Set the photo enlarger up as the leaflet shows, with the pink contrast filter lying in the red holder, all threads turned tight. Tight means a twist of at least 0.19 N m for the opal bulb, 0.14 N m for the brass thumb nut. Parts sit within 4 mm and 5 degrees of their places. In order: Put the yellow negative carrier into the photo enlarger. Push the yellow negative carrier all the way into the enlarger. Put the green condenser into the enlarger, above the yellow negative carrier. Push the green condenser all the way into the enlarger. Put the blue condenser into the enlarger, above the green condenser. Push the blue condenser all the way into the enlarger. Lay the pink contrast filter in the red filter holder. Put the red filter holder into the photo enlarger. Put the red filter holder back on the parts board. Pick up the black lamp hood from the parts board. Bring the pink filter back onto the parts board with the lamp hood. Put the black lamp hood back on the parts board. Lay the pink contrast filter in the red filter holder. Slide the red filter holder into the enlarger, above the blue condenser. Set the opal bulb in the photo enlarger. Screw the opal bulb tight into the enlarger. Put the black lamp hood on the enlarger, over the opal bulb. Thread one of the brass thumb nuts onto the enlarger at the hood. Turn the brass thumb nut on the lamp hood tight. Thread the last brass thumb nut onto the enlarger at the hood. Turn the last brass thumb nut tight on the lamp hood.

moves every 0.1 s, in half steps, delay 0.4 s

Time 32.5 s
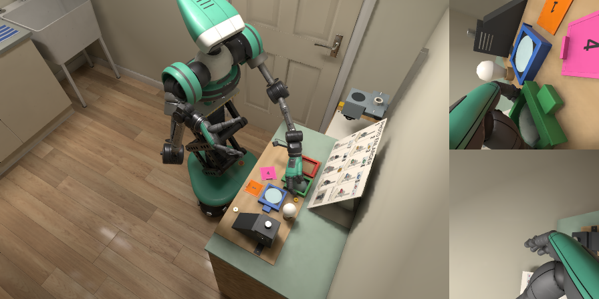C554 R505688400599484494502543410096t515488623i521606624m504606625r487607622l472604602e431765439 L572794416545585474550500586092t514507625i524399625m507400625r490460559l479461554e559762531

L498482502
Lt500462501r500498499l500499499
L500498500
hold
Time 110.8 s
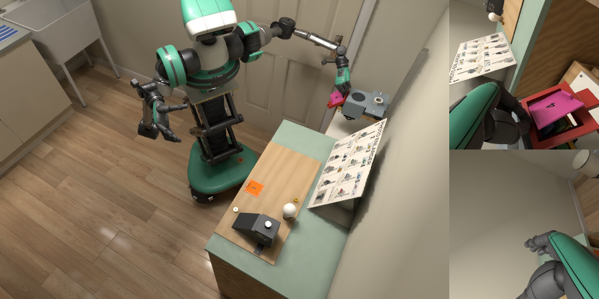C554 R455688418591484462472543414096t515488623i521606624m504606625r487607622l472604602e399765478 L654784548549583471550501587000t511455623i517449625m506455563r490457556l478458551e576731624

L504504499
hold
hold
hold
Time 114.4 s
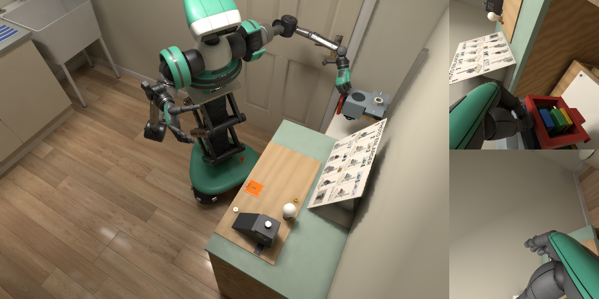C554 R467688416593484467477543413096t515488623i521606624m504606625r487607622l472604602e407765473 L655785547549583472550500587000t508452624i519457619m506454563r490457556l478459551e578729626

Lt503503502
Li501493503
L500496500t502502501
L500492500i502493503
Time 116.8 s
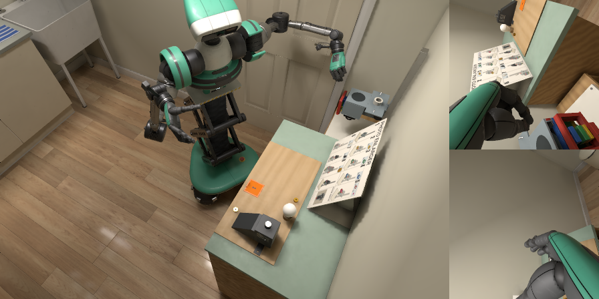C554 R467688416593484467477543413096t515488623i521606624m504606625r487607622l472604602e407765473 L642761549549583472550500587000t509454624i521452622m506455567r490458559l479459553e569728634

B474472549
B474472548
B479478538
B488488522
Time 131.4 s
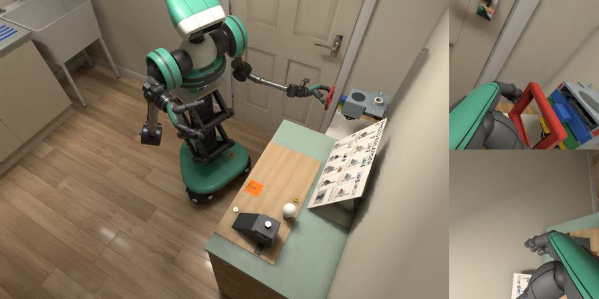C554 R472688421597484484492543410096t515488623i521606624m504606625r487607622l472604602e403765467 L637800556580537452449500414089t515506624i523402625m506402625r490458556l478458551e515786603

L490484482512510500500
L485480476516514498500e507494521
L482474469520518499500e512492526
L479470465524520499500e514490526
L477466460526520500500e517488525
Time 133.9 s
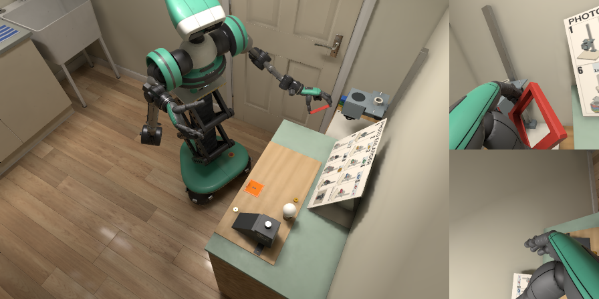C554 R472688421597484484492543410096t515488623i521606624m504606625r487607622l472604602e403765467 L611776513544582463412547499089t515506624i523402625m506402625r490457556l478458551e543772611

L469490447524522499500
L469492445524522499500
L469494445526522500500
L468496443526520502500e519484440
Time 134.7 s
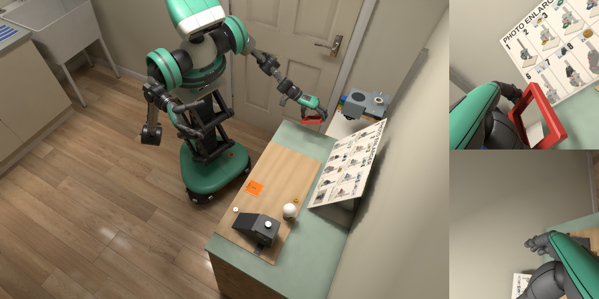C554 R472688421597484484492543410096t515488623i521606624m504606625r487607622l472604602e403765467 L598773491535593486419537545089t515506624i524402625m506402625r490457556l478458551e555767589

L463506434526522500500
L459510432526522500500
L458514429526520500500
L456518425524520501500
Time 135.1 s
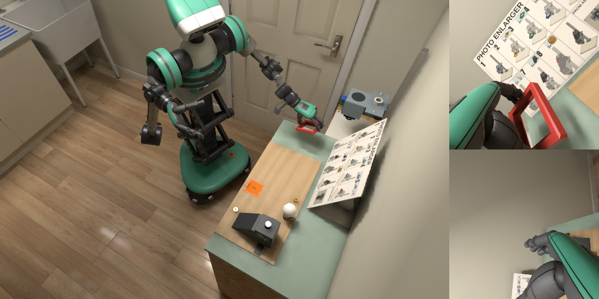C554 R472688421597484484492543410096t515488623i521606624m504606625r487607622l472604602e403765467 L591773478534594498427528563089t515506624i524402625m506402625r490457556l478458551e556764575

L456522423522520501500
L454526423520518499500
L454530423518518499500
L458532427516514500500
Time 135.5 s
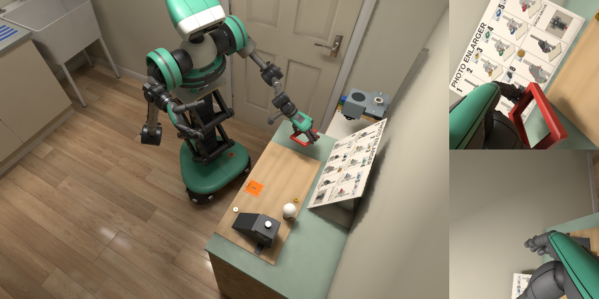C554 R472688421597484484492543410096t515488623i521606624m504606625r487607622l472604602e403765467 L582776464534593511437514577089t515506624i524402625m506402625r490457556l478458551e553760559

L463534436512510500500
L471534451506508499500
L480530467504506501500
L490524482
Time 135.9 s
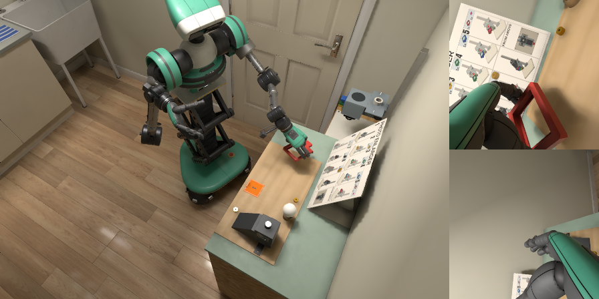C554 R472688421597484484492543410096t515488623i521606624m504606625r487607622l472604602e403765467 L573782449536591520447502585089t515506624i524402625m506402625r490457556l478458551e545755544

L497516493
L500508500
hold
hold
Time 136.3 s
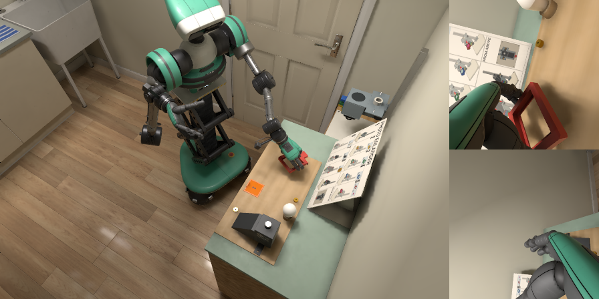C554 R472688421597484484492543410096t515488623i521606624m504606625r487607622l472604602e403765467 L569789441537590523451498587089t515506624i524402625m506402625r490457556l478458551e539752536

hold
L500508500
L500516500
L500526500
L500530498498500500500
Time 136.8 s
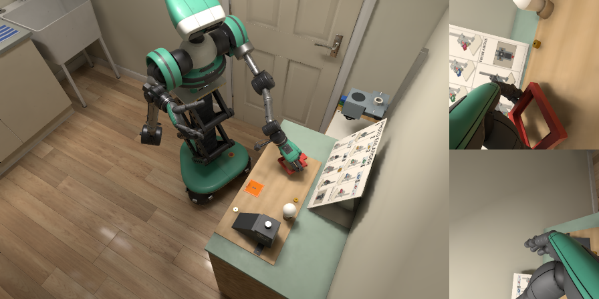C554 R472688421597484484492543410096t515488623i521606624m504606625r487607622l472604602e403765467 L569790441537590523451498587089t515506624i524402625m506402625r490457556l478458551e539752537

L498528498
L498522500
L500512500
L500508500
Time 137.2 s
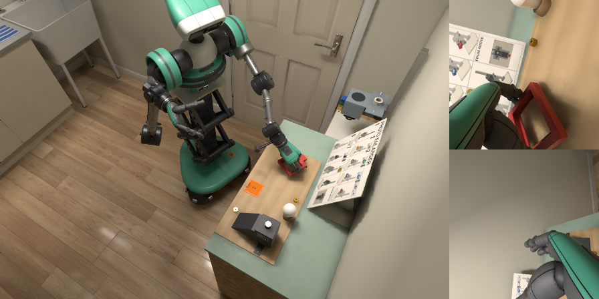C554 R472688421597484484492543410096t515488623i521606624m504606625r487607622l472604602e403765467 L569794441537590522451498587089t515506624i524402625m506402625r490457556l478458551e539753537

L500502500
hold
hold
Lt501481502i499512501m500510500
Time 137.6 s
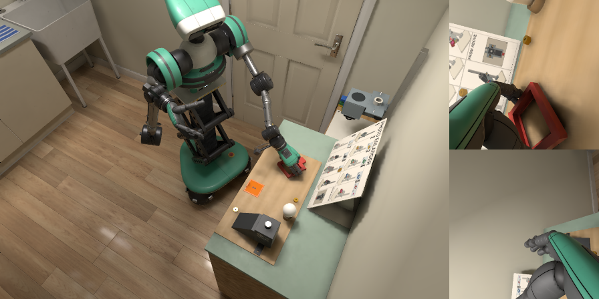C554 R472688421597484484492543410096t515488623i521606624m504606625r487607622l472604602e403765467 L569798441537590522451499587089t515506624i524402625m506402625r490457556l478458551e537754537

Lt500501500i500501500m500501500
Li500499500m500499500
Lt500501500i500498500m500498500
Li500497500m500497500
Lt500501500m500497500
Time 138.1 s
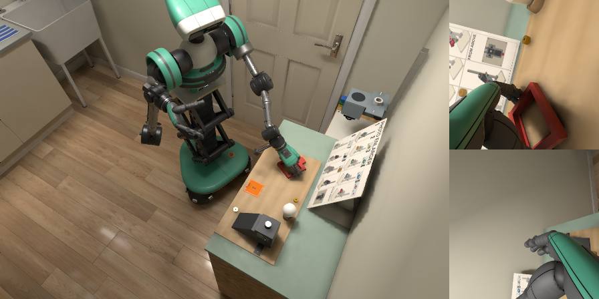C554 R472688421597484484492543410096t515488623i521606624m504606625r487607622l472604602e403765467 L569798441537590522451499587090t515507624i524402625m506402625r490457556l478458551e537754537

L500492500t500504499i500495499m500494500r500502503l501502502
L500484500r500503504l501503503
L500468502498500502500r500502506l500501504e516490502
L500452502497500506500i500499500r500501503l500501503e520488503
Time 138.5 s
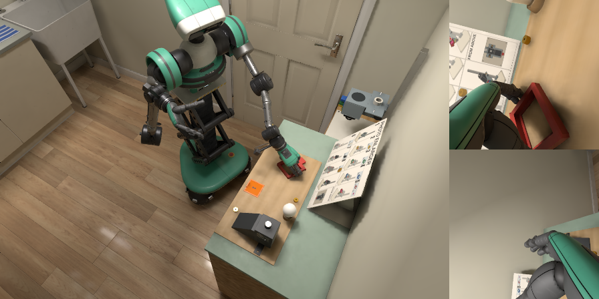C554 R472688421597484484492543410096t515488623i521606624m504606625r487607622l472604602e403765467 L569798441537590522451499587096t515509624i524398625m506399625r490457556l478458551e537754537

L502430502492500513500r500500502
L504418503489500521500r500500502l500500502
L506410503487500522500l501500502
L504414503486500524500r500500502
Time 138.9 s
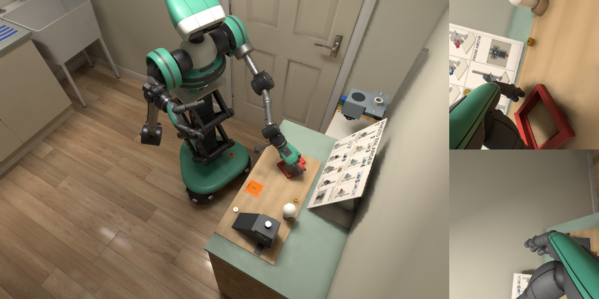C554 R472688421597484484493543410096t515488623i521606624m504606625r487607622l472604602e403765467 L569792441536591521451499587096t515512623i524394624m506394625r490460561l478460555e540753537

L502432502489500519500r500500502l501500502
L502454500492500513500r500500502
L502478500r500500502l500500502
hold
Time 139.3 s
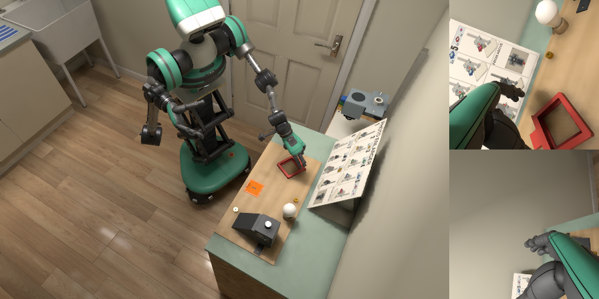C554 R472688421597484484493543410096t515488623i521606624m504606625r487607622l472604602e403765467 L569775441521597512451500587096t515513623i524394624m506394625r490460563l479461557e544750539

Lr500500501
hold
L500500502
L502500502500498500500
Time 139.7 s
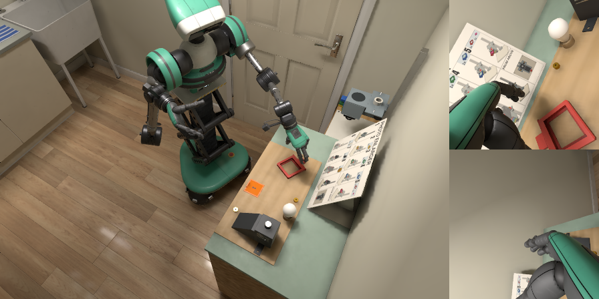C554 R472688421597484484492543410096t515488623i521606624m504606625r487607622l472604602e403765467 L569769441515598509451500587096t515513623i524394624m506394625r490460566l479461559e545748538

L503500505 B500499498
L505500509 B501499497
L507500511 B501499496
L510500514500498500500 B502499495
L512500516500496502500 B502498493
L514498518 B502497492
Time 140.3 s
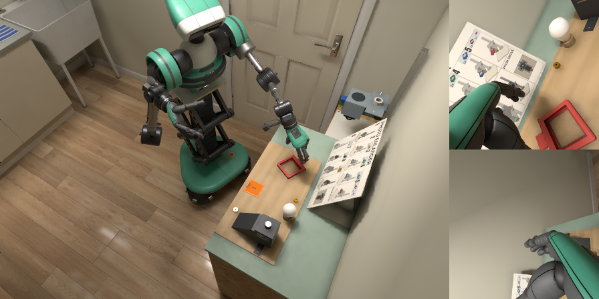C554 R471688421597484484492543410096t515488623i521606624m504606625r487607622l472604602e402765467 L569769441515598509451500587096t515513623i524394624m506394625r490460566l479461559e545749538

L515498520500496500500 B502497492
L517498525 B502497491
L518500527500496500500 B503497489
L522500529502494500500 B503496488
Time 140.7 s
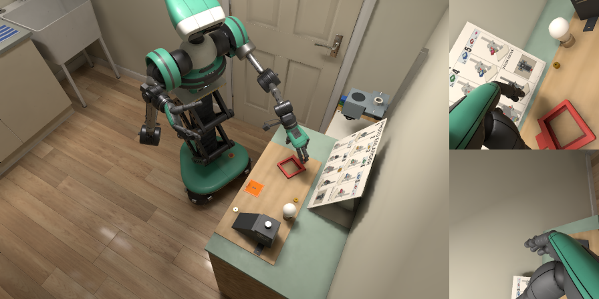C554 R469688420597484482490543410096t515488623i521606624m504606625r487607622l472604602e401765466 L569769441515599509451500587096t515513623i524394624m506394625r490460566l479461559e546750538

L524500532502494500500 B504496487
L525500534500494500500 B504496486
L527500538500494500500 B504495485
L529500540500494500500 B504495484
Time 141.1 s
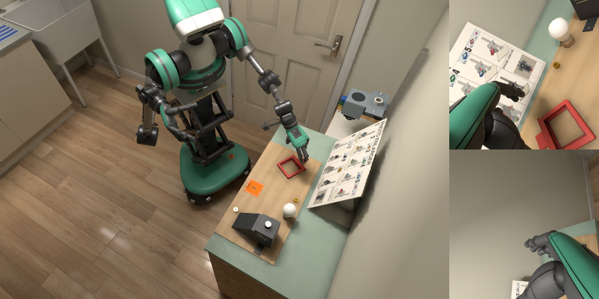C554 R464688418597484479488543410096t515488623i521606624m504606625r487607622l472604602e398765466 L569769441515598509451500587096t515513623i524394624m506394625r490460566l479461559e548752537

L528500542500494500500 B504494483
L530498543500492500500e523506534 B505494482
L534500547502492500500 B505494481
L536498548502492500500 B505494480
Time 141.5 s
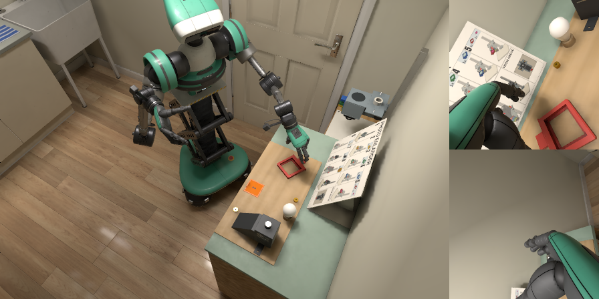C554 R458688415596484475484543411096t515488623i521606624m504606625r487607622l472604602e393765466 L570770441515598509451500587096t515513623i524394624m506394625r490460566l479461559e550755537

L537500550500492500500 B505494479
L537498554500492500500 B506493479
L537500554500492500500 B506493478
L539500554500490500500 B506493478
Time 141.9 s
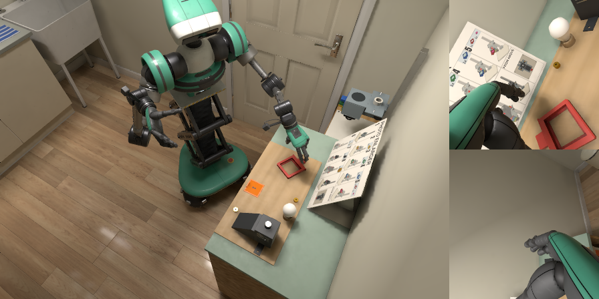C554 R449688412594484470479543412096t515488623i521606624m504606625r487607622l472604602e388765467 L569769441515598509451499587096t515513623i524394624m506394625r490460566l479461559e553757536

L540500556502490500500 B506493477
L542500561502490500500 B506493476
L542500561500490500500 B506492475
L542498561500490500500 B507492475
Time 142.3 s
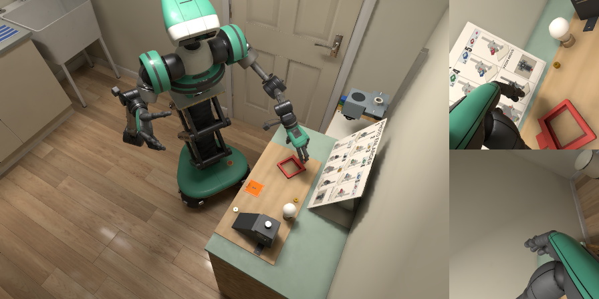C554 R439688409592484464474543413096t515488623i521606624m504606625r487607622l472604602e381765468 L569769441515599508451500587096t515513623i524394624m506394625r490460566l479461559e555759535

L544498563502490500500 B507492475
L544500561502490500500 B507492475
L546502563502490500500 B507492474
L545498565500488500500 B507492474
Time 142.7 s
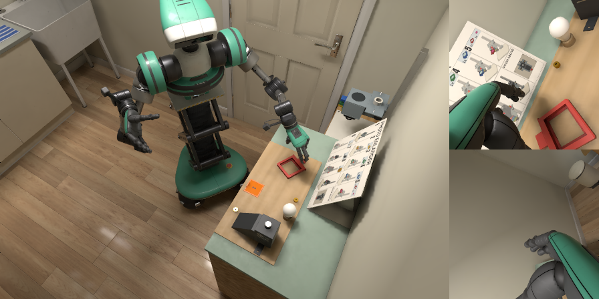C554 R428688406589484458468543415096t515488623i521606624m504606625r487607622l472604602e374765469 L569769442515599508450500587096t515513623i524394624m506394625r490460566l479461559e557760534

L545498565500488500500 B507492474
L547500565500490500500 B507491474
L545500565502490500500e521488566 B507491473
L545500565502490500500 B507491473
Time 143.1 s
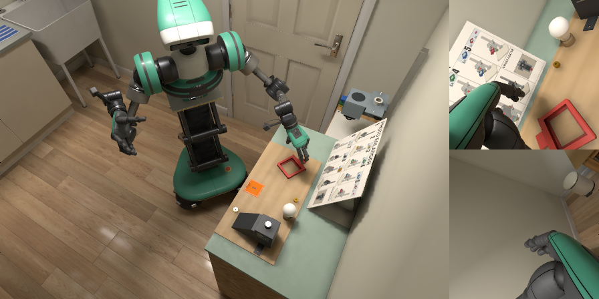C554 R416688404586484452462543418096t515488623i521606624m504606625r487607622l472604602e367765471 L570769441515599509450500587096t515513623i524394624m506394625r490460566l479461559e558761534

L545498565500488500500 B507492473
L545500567500488500500 B507492473
L545500565502490500500 B507492473
L546500563502490500500 B507491474
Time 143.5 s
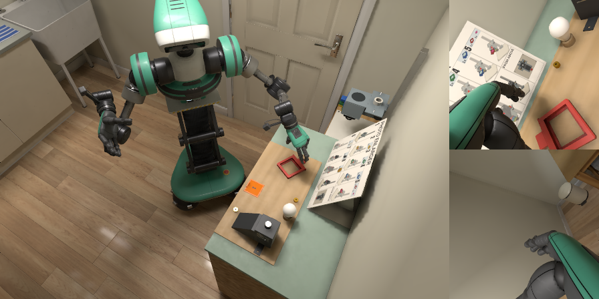C554 R403688403582484445456543421096t515488623i521606624m504606625r487607622l472604602e359765473 L570769441515599509450500587096t515513623i524394624m506394625r490460566l479461559e560759534

L544498563500490500500e502496559 B507491474
L544498563500490498500e498498558 B506492474
L544498561502490498500e493504551 B506492475
L546498561502490500500e487508547 B507492475
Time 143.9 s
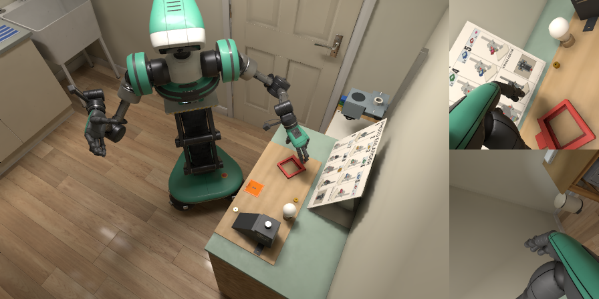C554 R391688403578484439450543425096t515488623i521606624m504606625r487607622l472604602e352765477 L570770441514599509450500587096t515513623i524394624m506394625r490460566l479461559e558758535

L542500561502490500500 B507492476
L540500558500490500500 B506493476
L540500556500490500500 B506493476
L540500558500490498500 B506493476
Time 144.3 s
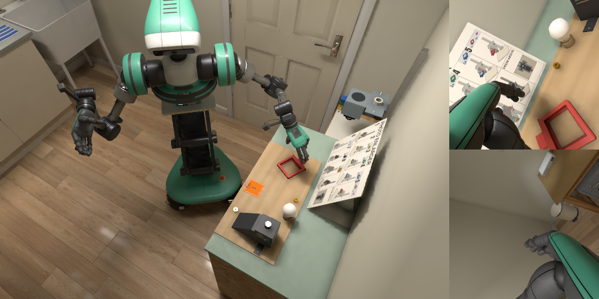C554 R379688404573484434445543429096t515488623i521606624m504606625r487607622l472604602e345765480 L570769442515599509451500587096t515513623i524394624m506394625r490460566l479461559e554759534

L540500556502490498500 B506493477
L539500552502492500500 B506493479
L537498550502492500500 B506493479
L535500550500492500500 B505493480
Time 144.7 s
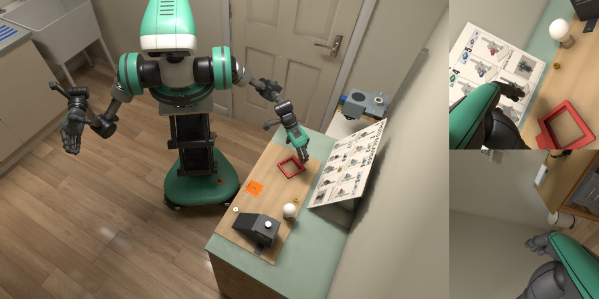C554 R367688406568484429440543433096t515488623i521606624m504606625r487607622l472604602e340765484 L570769441515599508451500587096t515513623i524394624m506394625r490460566l479461559e548763532

L534498547500492498500e485504532 B505494480
L532498547500492498500 B505494482
L532500543500492500500 B505495482
L531502541502492500500 B504495483
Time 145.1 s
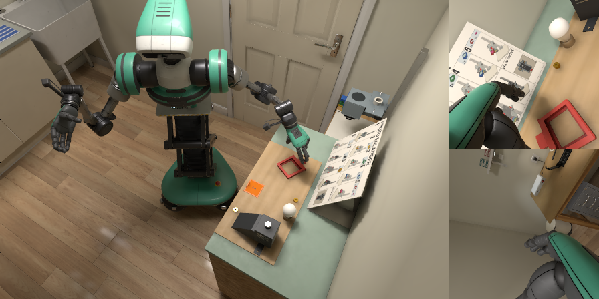C554 R357688408564484425436543437096t515488623i521606624m504606625r487607622l472604602e334765487 L570769441515599509451499587096t515513623i524394624m506394625r490460566l479461559e541765530

L529500538502494500500 B504495484
L527498536500494500500 B504495485
L523498534500494500500 B504495486
L522500531500494498500 B504496487
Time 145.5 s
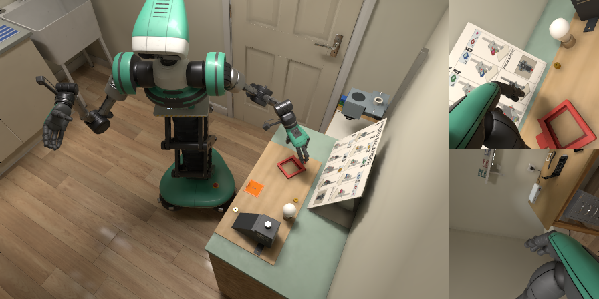C554 R349688410560484421433543440096t515488623i521606624m504606625r487607622l472604602e330765491 L570769441515599509450500587096t515513623i524394624m506394625r490460566l479461559e536766528

L520500529 B503496488
L519500525500496500500 B503497489
L519500523500496500500 B502497490
L515500520500496500500 B502498492
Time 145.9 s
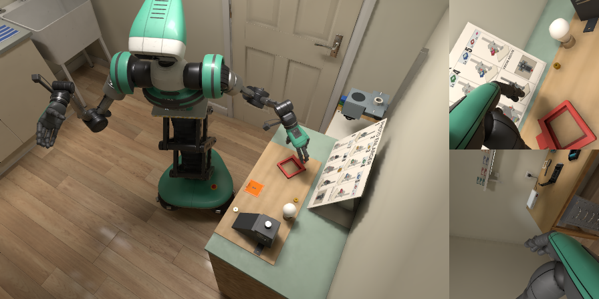C554 R342688412557484419430543443096t515488623i521606624m504606625r487607622l472604602e327765494 L569769441515598509450500587096t515513623i524394624m506394625r490460566l479461559e532767526

L514500518 B502498493
L510500516502498500500 B502498494
L508500511502498500500 B502498495
L507498509500498500500 B501499496
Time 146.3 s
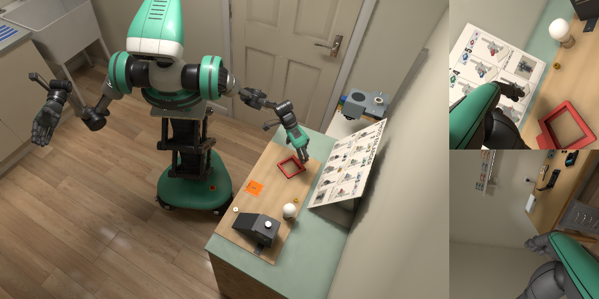C554 R338688414554484418429543445096t515488623i521606624m504606625r487607622l472604602e325765495 L570769441515598509451500587096t515513623i524394624m506394625r490460566l479461559e530768525

hold
L504500503
hold
hold
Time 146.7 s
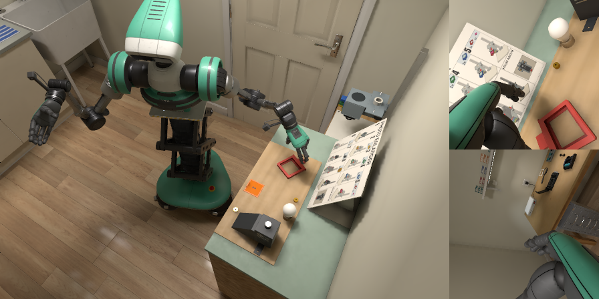C554 R336688415553484417428543446096t515488623i521606624m504606625r487607622l472604602e324765497 L569769441515598509451499587096t515513623i524394624m506394625r490460566l479461559e528768523

hold
hold
Lr500500501
Li499500500m499500500r500502512l501501504
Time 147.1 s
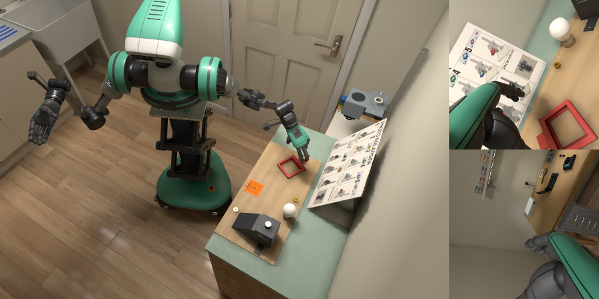C554 R336688415553484417428543446096t515488623i521606624m504606625r487607622l472604602e324765497 L570769441515598509451500587096t515513623i524394624m506394625r490460566l479461559e527768523

Li498500500r499493537l501499526
Lm498500500r496459554l497476546
Li498500500r498436543l492442540
Lr499441519l492440520
Ll495456498
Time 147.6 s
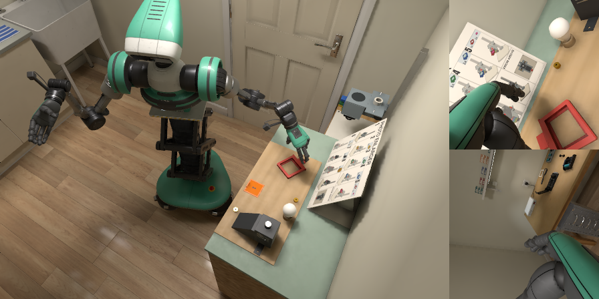C554 R336688415553484417428543446096t515488623i521606624m504606625r487607622l472604602e324765497 L570769441515598509451500587096t515513623i523394624m506394625r490462573l479462562e527768523

Lr500488498l500484495
L500498498l501493496
L494496487500504500500l501497498
L486490472500510502500r500499500
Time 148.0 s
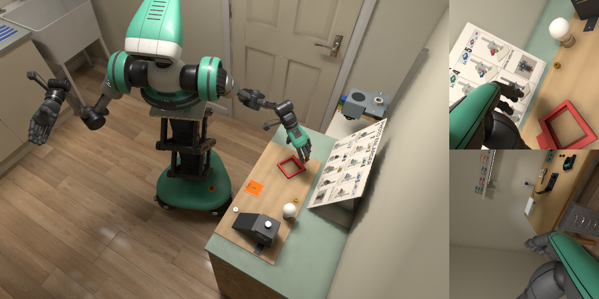C554 R336688415553484417428543446096t515488623i521606624m504606625r487607622l472604602e324765497 L570769441515598509451500587096t515513623i521394624m504394625r488400623l472407607e527768523

L475484450499518504500
L466476428497526504500
L458474413497532504500
L455474407497534506500
